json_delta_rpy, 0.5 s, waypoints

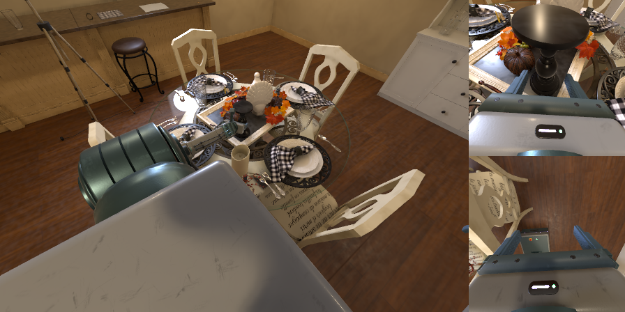R 725 -239 1084, 0 0 -100, 0 -100 0, 110. L 580 710 893, 72 48 -50, 55 -84 -1, 76. Camera 98 64 1619, 35 51 -79, 82 -57 0

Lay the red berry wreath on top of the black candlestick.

{"right": {"position": {"x": 0.1, "y": -0.1, "z": 0.1}, "rotation": {"roll": 0.0, "pitch": -0.1, "yaw": 0.0}}, "left": {"position": {"x": -114.9, "y": -137.1, "z": 70.8}, "rotation": {"roll": 2.2, "pitch": 22.8, "yaw": -24.8}, "grip": 0.31}}
